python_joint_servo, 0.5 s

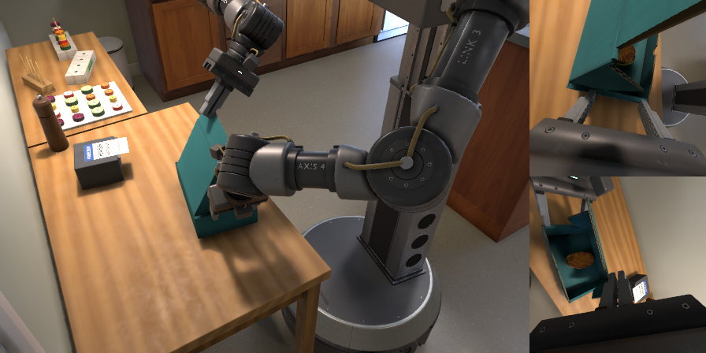R joints 47 25 -98 123 25 -88 -17, 457 -48 228, 68 18 -71, 72 -2 69, 4. L joints 41 27 -64 82 -62 -18 30, 460 104 70, -1 -48 -88, -100 3 0, 76. Torso joints 859. Base. Camera 626 726 707, -27 -71 -65, -93 37 -2
right.servo_j([0.828, 0.435, -1.703, 2.153, 0.432, -1.531, -0.289])
right.gripper.move(0.004)
left.servo_j([0.708, 0.474, -1.118, 1.431, -1.086, -0.312, 0.519])
left.gripper.move(0.076)
torso.move(0.859)
base.move(0.000, 0.000, 0.000)

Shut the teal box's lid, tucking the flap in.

right.servo_j([0.372, 0.316, -1.338, 2.073, 0.605, -1.564, -0.803])
right.gripper.move(0.007)
left.servo_j([0.702, 0.454, -1.134, 1.392, -1.065, -0.327, 0.495])
torso.move(0.857)
